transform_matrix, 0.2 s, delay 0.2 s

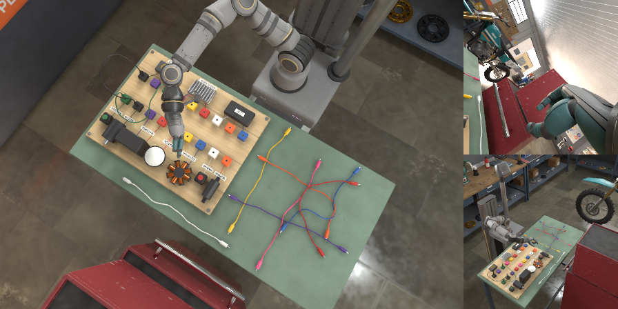R 567 -135 240, 58 26 -77, 57 56 61, 17, tips 13 19 104, 13 60 105, 6 37 63. Base. Camera 685 124 1159, -20 -12 -97, -53 85 0
matrix: -0.590 0.566 0.576 0.567 0.789 0.558 0.260 -0.135 -0.174 0.608 -0.775 0.240; gripper: 0.017; thumb: 0.013 0.019 0.104; index: 0.013 0.060 0.105; middle: 0.006 0.037 0.063
base: 0.000 0.000 0.000

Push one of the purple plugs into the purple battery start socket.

matrix: -0.767 0.585 0.263 0.608 0.525 0.337 0.781 0.117 0.368 0.738 -0.566 0.287; index: 0.013 0.059 0.105
